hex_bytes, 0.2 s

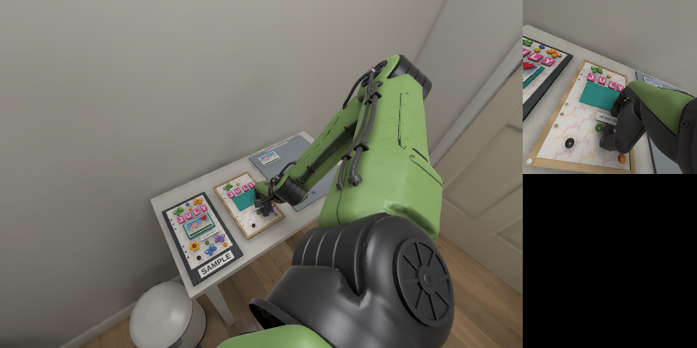R -2 623 409, -12 99 -10, -35 5 94, 12, tips 17 28 107, 17 66 108, 6 44 74, -10 40 66. Base. Head -51 48. Camera 624, 0 75 67, 100 0 0

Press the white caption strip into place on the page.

8037F87FE8107FD7EBE01800800800800800800800800800800800800800800800800800
